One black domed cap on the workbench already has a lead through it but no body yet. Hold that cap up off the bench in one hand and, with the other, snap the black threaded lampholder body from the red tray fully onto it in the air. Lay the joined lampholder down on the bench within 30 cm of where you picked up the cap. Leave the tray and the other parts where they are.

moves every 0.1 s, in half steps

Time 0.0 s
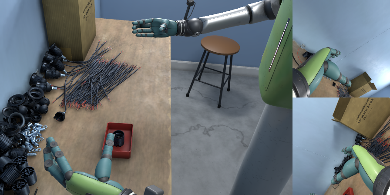C537 R510610501445484418417513554096t515488623i521606624m504606625r487607622l472604602e638595535 L476604350474483595596507527096t515512623i521394624m504394625r487393622l472396602e582592273

hold
Rm500498500
Ri498500500m500481499r500489501l500498501
Ri496500500m500456485r500458494l502476507
Ri495500500m502445462r502437467l506446496
Rm502460457r503450448l507440468
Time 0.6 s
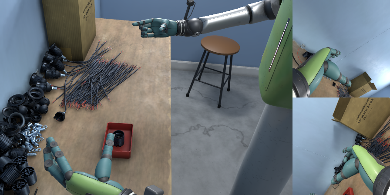C537 R510610501445484418417513554076t515488623i517605624m505552599r489549602l476561605e638595535 L476604350474483595596507527096t515512623i521394624m504394625r487393622l472396602e582592273

Ri498500500m502483470l505463455
Rr501497480l501490465
Rm500499494l500500486
Ri500499500m500500495r500501495l500501494
R491506493504500499500t500503501i500497501
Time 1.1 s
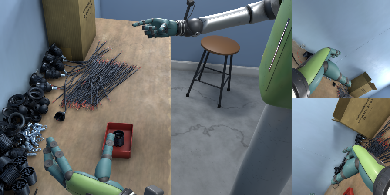C537 R510610501445484418417513554071t515488623i515604624m506543575r490540568l478539561e638595535 L476604350475483595596507527096t515512623i521394624m504394625r487393622l472396602e582592273

R475516482510498496500t500511503i500490503m500500497l501500497
R454526469515498495500t499500500i500497501m500501500l500500499
R441534459523498494500t500501500
R432536452529496491500t500499500m500500501
R427536451533496489500t501511503i500492502m500500499r500500499l500500499
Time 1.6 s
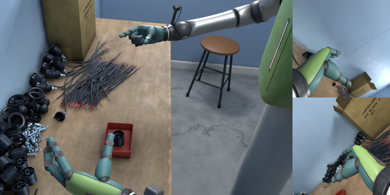C537 R495619491447504415415506553063t515493624i515598626m506544574r490540566l478539559e625600535 L476604350474483595596507527096t515512623i521394624m504394625r487393622l472396602e582592274

R427534451535496488500t500503500i499501499m500499500r499500500l501500500
R432532452537496490500t500502500i500501499r500500501
R434530452537496490500t500499499i500504498r500500501
R435528452535496488500i500503498
R436528454535496488500t500500499i500498498
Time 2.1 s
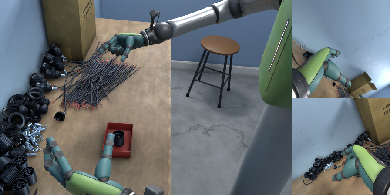C537 R477629477453536420413498550056t515497625i515593627m506543574r490540566l479539559e600596536 L476604350474483595596507527096t515512623i521394624m504394625r487393622l472396602e582592274

R438528455535496488500t500502499
R440528455535496488500t500503500i500507498
R440528453537494490500t500504500i500511499
R442528453537494490500t500505500e404460469
R442530455535496488500e405460461
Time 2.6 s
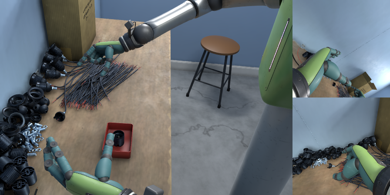C537 R461638466461565435410490543055t515503625i515602625m506543574r490540566l479539559e574588530 L476604350474483595596507527096t515512623i521394624m504394625r487393622l472396602e582592274

R444532456535496488500t500504500e409466450
R446536454535496490500t500504500e414470441
R446540454535496490500t500505500i500494501r500500499e416474430
R446542454535494488500t500516499i500482503m500500498r500500497l500500498e420480420
R450546455533494489500t500501500i500499500m500501500r500501500l500500501e429488414
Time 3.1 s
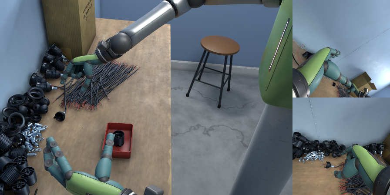C537 R446649455472586458407487535038t516514624i515590627m506543573r490540565l479539558e551580513 L476604350474483595596507527096t515512623i521394624m504394625r487393622l472396602e582592274

R457550460531496491500i500500499r500500501l500500501e439498413
R469548469523498494500i500498498m500500501e460510425
R478542477i500492499e477518443
R490530487t500508500i500495501r500500499
Rt501526496i501478499m500500497r500500497l500500498
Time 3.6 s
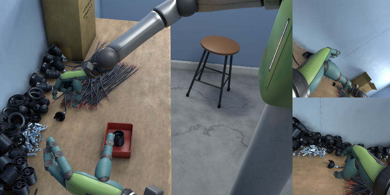C537 R440660449475592469406485531037t516513625i515587626m506543574r490540566l479539560e541582496 L476604350474483595596507527096t515512623i521394624m504394625r487393622l472396602e582592274

R500502498t500503500i500496500m500500499r500500499l501500500
Rt500509498i501484497m500500498r500500499l500500499
Rt499484501i499510499m500500502r500500502l500500501
Ri499509500
hold
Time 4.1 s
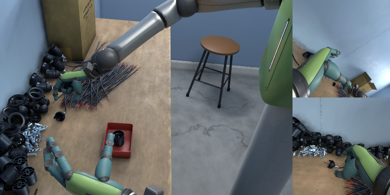C537 R440660449475592469406485532038t515511624i515584625m506543574r490540566l479539559e541582496 L476604350474483595596507527096t515512623i521394624m504394625r487393622l472396602e582592273

hold
R497512492t500504500i500499500
R493524483t500506500i500495500
R492532475502502500500
R490536475i500495500
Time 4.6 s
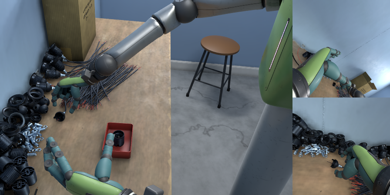C537 R438665445475592470406485532033t515514624i515581626m506543574r490540566l479539560e540586491 L476604350474483595596507527096t515512623i521394624m504394625r487393622l472396602e582592273

R491536479t501508499i501492499m500500499r500500499l500500499
R492530487t500501500i500498500m501500500r500501500l501500500
R495520493i500501500m501500500r500501500
R497514494m500500501r500500501l500500501
Rm499500500
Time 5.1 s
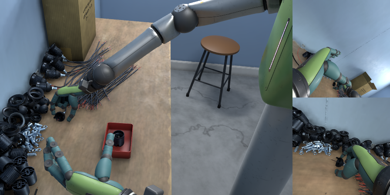C537 R437671442475592470406485532030t515516624i515578625m507543575r490540566l479539560e540591482 L476604350474483595596507527096t515512623i521394624m504394625r487393622l472396602e582592274

hold
hold
R496502503r500500499
R494504503t500503500i500497500
Rt500505500i500495500
R500502502500500500500
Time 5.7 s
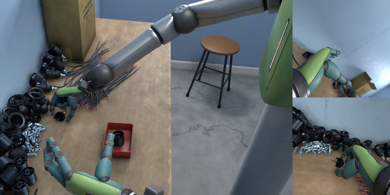C537 R436672442475592470407485532027t515518624i515576625m506543574r490540566l478539560e539591481 L476604350474483595596507527096t515512623i521394624m504394625r487393622l472396602e582592273

Rt500504500i500495500
Rt500504500i500495500
Ri500495500
Rt500504500i500495500
Rt500504500i500495500
